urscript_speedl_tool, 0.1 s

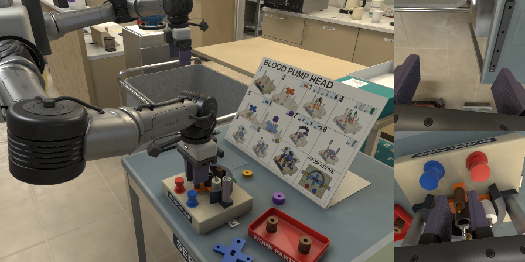R -5 469 638, 0 100 0, -53 0 85, 24. L -62 313 1098, 0 100 0, 38 0 -92, 94. Base. Camera 563, 0 48 88, 100 1 0

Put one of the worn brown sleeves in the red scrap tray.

speedl(in_tool([0.006, -0.002, 0.002, 0.00, 0.00, 0.00]), a=5) # right
rq_move(191) # right
speedl(in_tool([0.000, 0.000, 0.000, 0.00, 0.00, 0.00]), a=5) # left
rq_move(0) # left
set_base([0.000, 0.000, 0.00])
